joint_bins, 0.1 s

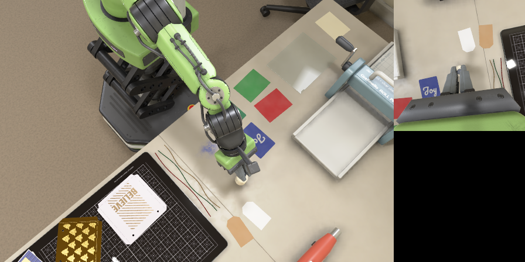R joints -72 65 20 65 13 24 159, 113 619 85, 0 45 -89, 100 -1 0, 10. Torso joints 177. Camera 342 679 969, -23 -25 -94, -74 67 0

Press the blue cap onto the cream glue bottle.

128 126 128 129 128 129 128 0 128
